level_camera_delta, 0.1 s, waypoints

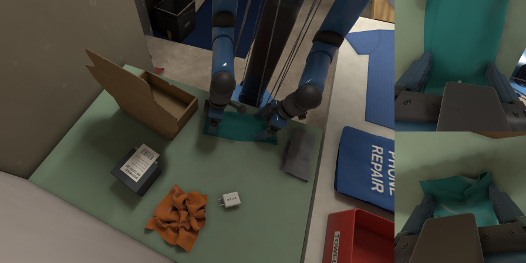R 49 687 414, -8 100 1, 17 0 99, 94. L 226 683 385, -44 90 7, 16 0 99, 94. Base. Camera 702, -2 88 47, 100 2 0

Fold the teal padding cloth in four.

R501502493501493500501 L505504502501494499500 B500500500
